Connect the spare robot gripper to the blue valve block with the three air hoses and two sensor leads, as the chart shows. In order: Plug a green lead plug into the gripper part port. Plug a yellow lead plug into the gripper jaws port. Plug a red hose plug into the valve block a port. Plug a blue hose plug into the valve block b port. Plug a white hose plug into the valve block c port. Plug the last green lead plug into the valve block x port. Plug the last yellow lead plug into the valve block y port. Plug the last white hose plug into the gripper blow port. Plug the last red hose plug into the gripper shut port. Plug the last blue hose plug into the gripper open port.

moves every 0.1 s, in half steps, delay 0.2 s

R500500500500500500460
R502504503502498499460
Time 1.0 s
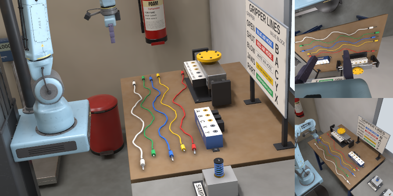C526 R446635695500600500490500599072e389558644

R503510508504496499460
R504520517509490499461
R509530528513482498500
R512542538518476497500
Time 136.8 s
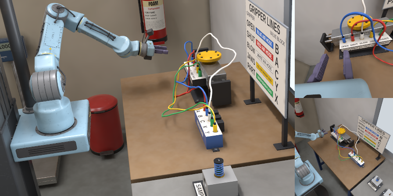C526 R501671732596526509510500400041e383617732

R500500500
hold
hold
hold
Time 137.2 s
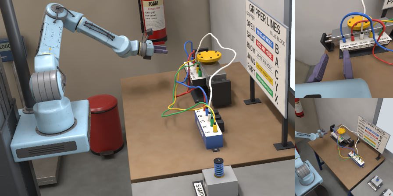C526 R501671732596526509509500400041e382617731

hold
hold
hold
hold
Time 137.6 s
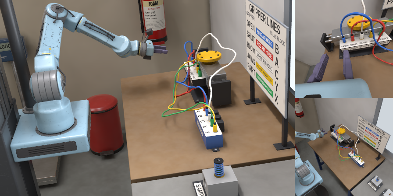C526 R501671732596526509509500400041e382617731

done
